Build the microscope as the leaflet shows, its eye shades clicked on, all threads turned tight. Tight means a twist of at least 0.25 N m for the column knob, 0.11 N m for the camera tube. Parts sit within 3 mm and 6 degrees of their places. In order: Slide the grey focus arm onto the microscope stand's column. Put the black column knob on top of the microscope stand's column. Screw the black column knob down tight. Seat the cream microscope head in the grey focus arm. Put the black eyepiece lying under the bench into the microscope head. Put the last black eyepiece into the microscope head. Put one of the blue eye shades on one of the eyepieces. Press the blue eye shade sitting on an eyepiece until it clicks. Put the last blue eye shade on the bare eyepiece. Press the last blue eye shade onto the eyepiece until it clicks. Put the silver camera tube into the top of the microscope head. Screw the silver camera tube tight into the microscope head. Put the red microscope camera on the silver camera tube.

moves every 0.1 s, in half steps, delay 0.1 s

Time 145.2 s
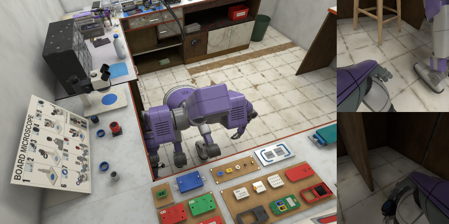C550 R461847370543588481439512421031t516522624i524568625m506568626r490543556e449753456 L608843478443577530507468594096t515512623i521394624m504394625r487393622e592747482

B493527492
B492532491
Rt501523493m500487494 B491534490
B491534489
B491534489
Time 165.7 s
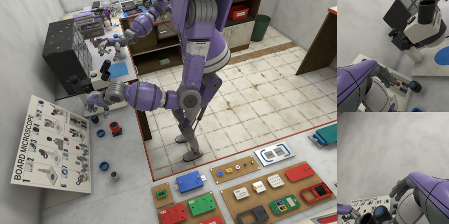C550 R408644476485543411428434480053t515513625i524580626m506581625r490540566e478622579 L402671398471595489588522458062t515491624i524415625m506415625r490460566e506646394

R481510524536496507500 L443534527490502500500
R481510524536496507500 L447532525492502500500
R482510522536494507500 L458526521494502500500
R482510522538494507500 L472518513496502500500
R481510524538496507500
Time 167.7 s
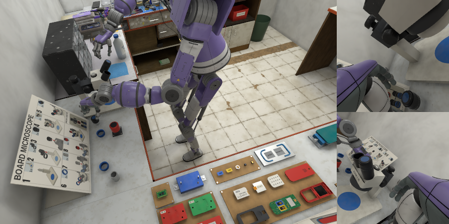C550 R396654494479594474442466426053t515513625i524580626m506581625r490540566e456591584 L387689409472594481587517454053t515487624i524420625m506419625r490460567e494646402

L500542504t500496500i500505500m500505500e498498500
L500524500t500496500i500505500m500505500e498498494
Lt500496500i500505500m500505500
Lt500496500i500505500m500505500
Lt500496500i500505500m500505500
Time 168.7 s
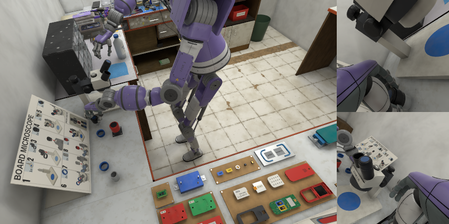C550 R396654494479594473442466426053t515513625i524580626m506581625r490540566e456591584 L387696410472594481587517454034t515479625i524432626m506430626r490460566e494645402

Lt502478494i499510497m500511496
Li499510497r500500497
Lt501479494i498511497m500512496r500500497
Lr500500497
Lr500500497
L500496500
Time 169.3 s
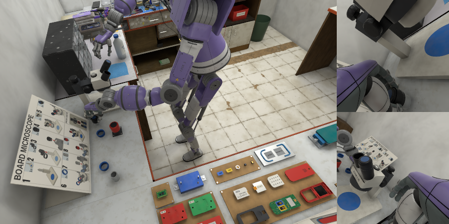C550 R396654494479594473442466426053t515513625i524580626m506581625r490540566e456591584 L387696410472594481587517454030t516477624i523433625m507432625r490460561e494645402

L500478500r500499497
L502454502
L504428510
L508410520r500499498
L511402528500500502500
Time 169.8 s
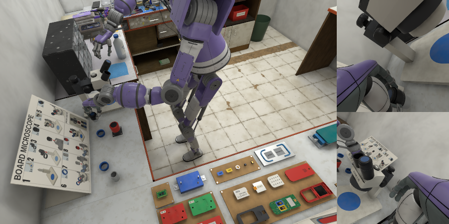C550 R396654494479594473442466426053t515513625i524580626m506581625r490540566e456591584 L388685411472594481587517454030t516477624i523433625m507432625r490459558e495645400

L511400530
L511402532r500499499
L511400532
L511400532500500502500e472484495
L511400532e464476485
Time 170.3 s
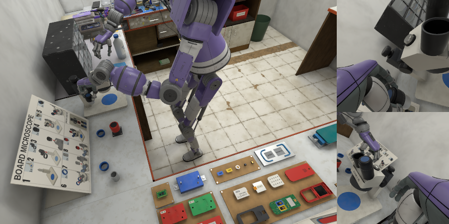C550 R396654494479594473442466426053t515513625i524580626m506581625r490540566e456591584 L391657420470594481587518454030t516477624i523433625m507432625r490457556e491643400

L511402532e458474491
L513404532500500500500e456474499
L523408540498498504500e460470489
L535420547498498508500e472476491
L543450545496496518500
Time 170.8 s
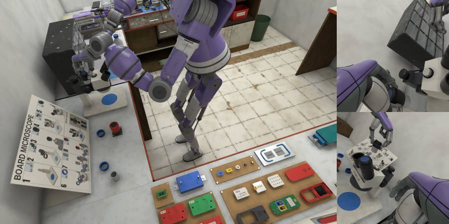C550 R396654494479594473442466426053t515513625i524580626m506581625r490540566e456591584 L395631430468592480587520455030t516477624i523433625m507432625r490457556e481636398

L545480541493494528500
L551500541493494534500
L553510539493494534500e575550526
L555522539491492534500e589552532
L555528539491492534500
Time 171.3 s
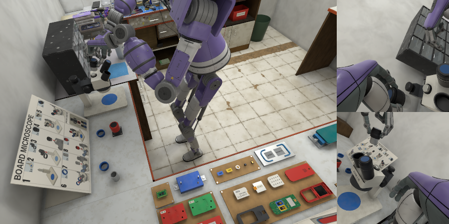C550 R396654494479594473442466426053t515513625i524580626m506581625r490540566e456591584 L408628441445579472581541458030t516477624i523433625m507432625r490457556e497647404

L555528539491492534500
L555530539491492536500
L545532533493494532500
L533536527493496528500
L510536512494498516500
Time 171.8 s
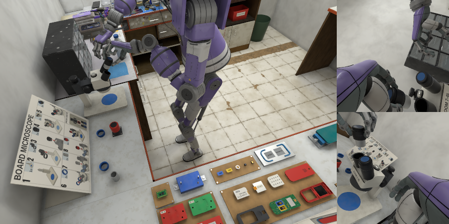C550 R396654494479594473442466426053t515513625i524580626m506581625r490540566e456591584 L421636451426557463568561459030t516477624i523433625m507432625r490457556e523654410

L490532500
L486518494
hold
L498500500
hold
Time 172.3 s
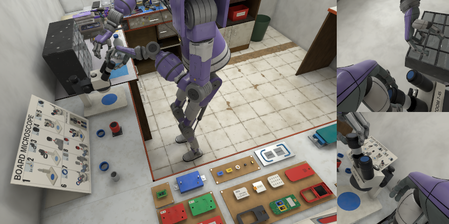C550 R396654494479594474442466426053t515513625i524580626m506581625r490540566e456591584 L420641451424552462565563458030t516477624i523433625m507432625r490457556e524654410

hold
L496502500500498500500
L494506500500498498500
L490512498500498498500
L486516496500498498500
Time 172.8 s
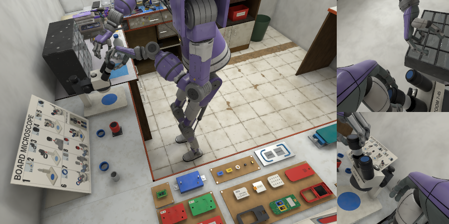C550 R396654494479594473442466426053t515513625i524580626m506581625r490540566e456591584 L419642451425553461566563458030t516477624i523433625m507432625r490457556e523654411

L482520496e488498494
L482522494e488498492
L482522494i499510498m499510497
L486518496
L492508498
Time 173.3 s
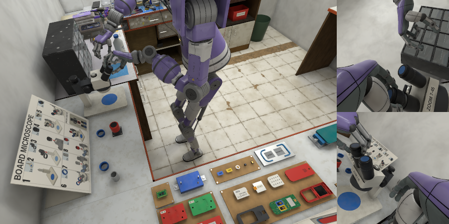C550 R396654494479594474442466426053t515513625i524580626m506581625r490540566e456591584 L414647450426554460567562459030t516477624i524433625m506432625r490457556e521654410

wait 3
Lt500489498i500505499m500505499
Lt500499500i500500501m500501500
L498502500t500501500i500499500m500499500
Lt500501500i500498500m500498500
Lt500502500i500498500m500498500
L502498500t500502500i500497500m500497500
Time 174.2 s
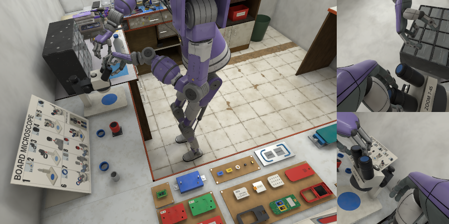C550 R396654494479594473442466426053t515513625i524580626m506581625r490540566e456591584 L414648450426554460567562459034t515480624i524431626m506430626r490457556e521654410

L512484504t500508500i500490500m500491500r500501504
L524472507t500509500i500490500m500491500r500503506
L528466509t500505500r500502508
L526466509t500501500i500497499
L516480504r500500504
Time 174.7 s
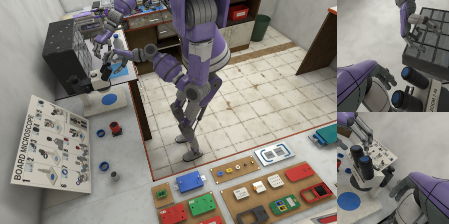C550 R396654494479594473442466426053t515513625i524580626m506581625r490540566e456591584 L419642451425554460567562459053t515488624i524421626m506420626r490460563e523654411

L506494502
Lr500500502
hold
L498500496500500498500t500502500i500497500m500497499
L491498476500504492500t500508500i500492500m500492499
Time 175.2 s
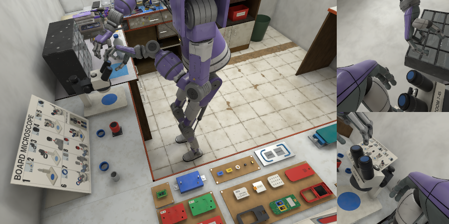C550 R396654494479594473442466426053t515513625i524580626m506581625r490540566e456591584 L420640451426554460567562459053t515487624i524420625m506420626r490460566e523654411

L483494450500508484500
L474492425501510476500e456472411
L468496413501512472500t500502500e450456393
L466510413501514472500
L468526417501514472500
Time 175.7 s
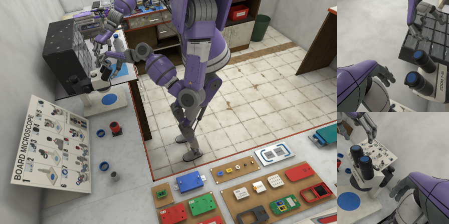C550 R396654494479594473442466426053t515513625i524580626m506581625r490540566e456591584 L413641432435569467574547452068t515495624i524412625m506412625r490460566e513645388

L470544427501512472500
L467560431501512472500
L467570435501512474500
L469570439503512476500
L469572437503512476500
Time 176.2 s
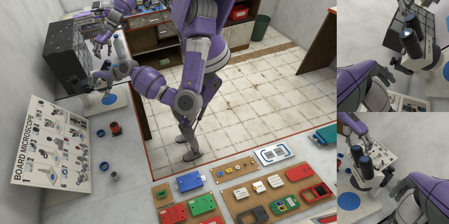C550 R396654494479594474442466426053t515513625i524580626m506581625r490540566e456591584 L405657414451583474577528443068t515495624i524412625m506412625r490460566e509632372

L469570437501510474500
L467572437501510474500
L467572437501512476500
L469572437501512476500
L469568441501510476500
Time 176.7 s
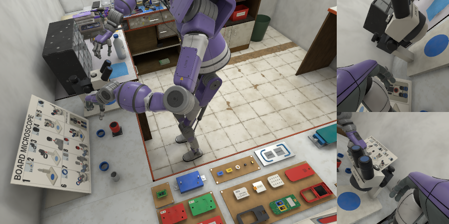C550 R396654494479594474442466426053t515513625i524580626m506581625r490540566e456591584 L398677397468592478576511436068t515495624i524412625m506412625r490460566e499622367

L473558449500508480500
L481544462500506486500
L490524478500504492500
L498508494
hold
